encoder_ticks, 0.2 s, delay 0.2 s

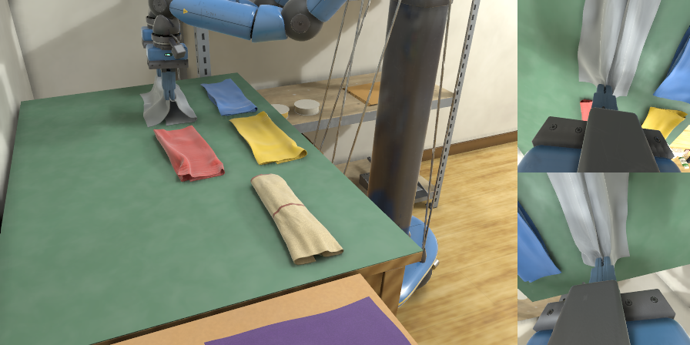R joints 4 17 94 0 -107 -90, 549 -247 873, 7 0 -100, 99 -7 7, 3. L joints -30 33 70 -2 -99 -64, 566 -59 873, 6 -1 -100, -100 7 -7, 2. Torso joints 687. Base. Camera 763 1102 1312, -30 -81 -50, -93 36 -2
2094,2247,3114,2052,828,1028,3,1706,2419,2842,2030,923,1315,2,687,0,0,2048

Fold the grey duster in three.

2097,2193,3234,2053,802,1025,6,1684,2356,2988,2006,875,1329,0,687,0,0,2048
